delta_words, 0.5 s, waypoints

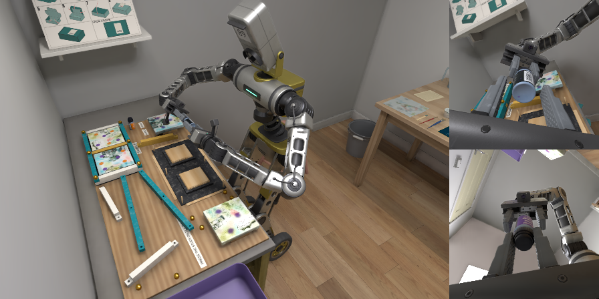R -172 692 1046, 54 -1 -84, 61 69 39, 27. L -143 693 1001, -56 0 83, 67 59 45, 50. Base. Camera 944, -1 63 77, 100 1 0

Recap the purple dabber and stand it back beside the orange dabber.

R left 57 down 21 away 57 tipaway 8 ccw 2 tipleft 16 close 27 L right 36 near 54 B500500500
